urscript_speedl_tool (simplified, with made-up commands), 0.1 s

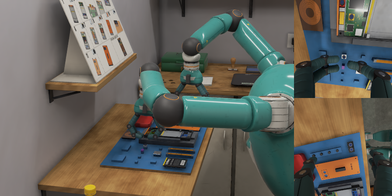R 162 621 1843, 0 100 0, 91 0 -40, 126, tips 0 -75 146, 12 74 147, -12 74 147. L -22 656 1584, -10 99 -11, 97 7 -23, 16, tips 0 18 129, 12 -16 130, -12 -15 130. Base. Camera 1602, -1 30 95, 100 2 0

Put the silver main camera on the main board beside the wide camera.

right: speedl(in_tool([0.000, 0.000, 0.000, 0.00, 0.00, 0.00]), a=5)
right: rq_move(0)
right: set_thumb([0.000, 0.000, 0.000])
right: set_index([0.000, 0.000, 0.000])
right: set_middle([0.000, 0.000, 0.000])
left: speedl(in_tool([-0.003, 0.003, 0.029, 0.00, 0.00, 0.00]), a=5)
left: rq_move(226)
left: set_thumb([0.000, 0.006, 0.015])
left: set_index([0.000, -0.018, 0.010])
left: set_middle([0.000, -0.023, 0.010])
set_base([0.000, 0.000, 0.00])
